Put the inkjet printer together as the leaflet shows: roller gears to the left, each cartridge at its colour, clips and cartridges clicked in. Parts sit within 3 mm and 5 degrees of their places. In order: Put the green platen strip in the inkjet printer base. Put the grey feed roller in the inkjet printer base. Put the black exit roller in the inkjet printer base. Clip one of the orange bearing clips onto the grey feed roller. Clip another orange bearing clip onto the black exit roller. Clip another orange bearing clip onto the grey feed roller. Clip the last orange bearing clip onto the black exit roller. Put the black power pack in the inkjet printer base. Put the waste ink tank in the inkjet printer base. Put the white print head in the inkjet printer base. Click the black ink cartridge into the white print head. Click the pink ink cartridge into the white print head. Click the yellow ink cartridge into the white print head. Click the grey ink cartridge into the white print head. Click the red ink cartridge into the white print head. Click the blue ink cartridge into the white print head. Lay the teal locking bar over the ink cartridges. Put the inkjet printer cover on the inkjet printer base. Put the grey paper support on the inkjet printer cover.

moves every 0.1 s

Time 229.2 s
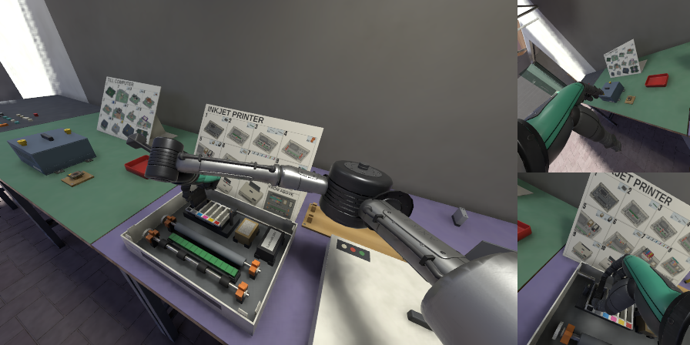C534 R460589350479596517546495588030t516515625i515574625m506545563r490543556l478542551e542551311 L369519301488594532530534411096t515512623i521394624m504394625r487393622l472396602e374544208

R501508499t499519496
R501509499
R500499500
hold
hold
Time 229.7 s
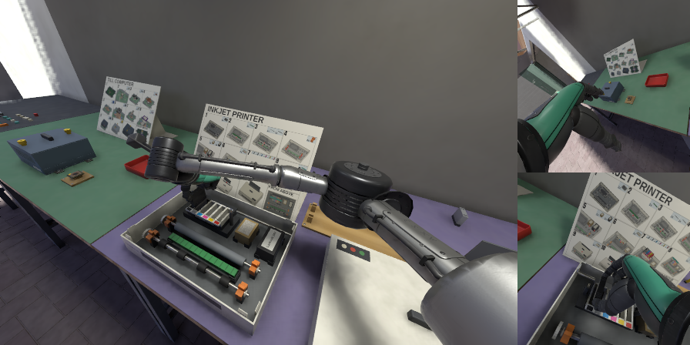C534 R460589350479596517546495588030t514515624i515574625m506545563r490543556l478542551e542551311 L369519301488594532531534411096t515512623i521394624m504394625r487393622l472396602e374544208

hold
hold
hold
R501498500
R501497500
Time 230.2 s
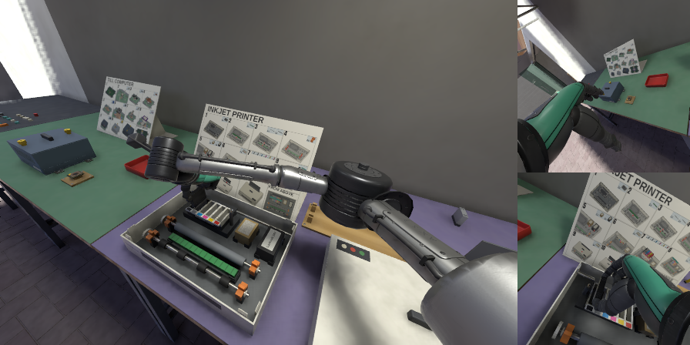C534 R460589350480596516546495588030t514515624i515574625m506545563r490543556l478542551e542551311 L369519301488594532530534411096t515512623i521394624m504394625r487393622l472396602e374543208

hold
R500497500
hold
hold
hold
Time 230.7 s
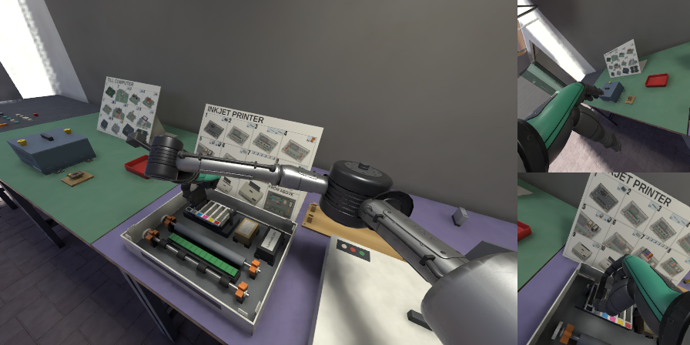C534 R460588350480596517546495588030t513515624i515574625m506545563r490543556l478542551e542551311 L369519301488594532530534411096t515512623i521394624m504394625r487393622l472396602e374543208

R500499499503501505500
R500500498506502509500
R500503498505502508500
R500504499t502519497i502479495
R500505500
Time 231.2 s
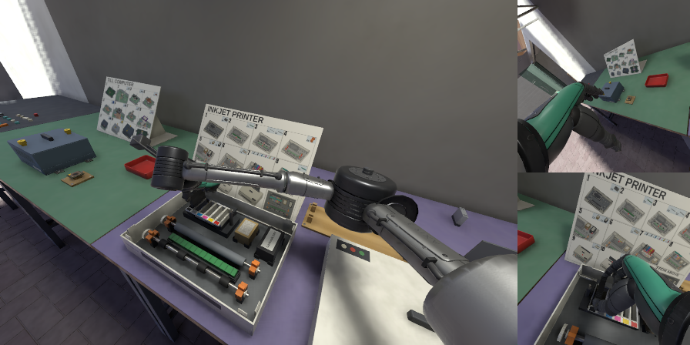C534 R459589350471593523549494587030t514515624i514574625m506545563r490543556l478542551e545553311 L369519301488594532530534411096t515512623i521394624m504394625r487393622l472396602e374544208

R500507500
R500509500
R500499500500500500500
R501498500499500499500
hold
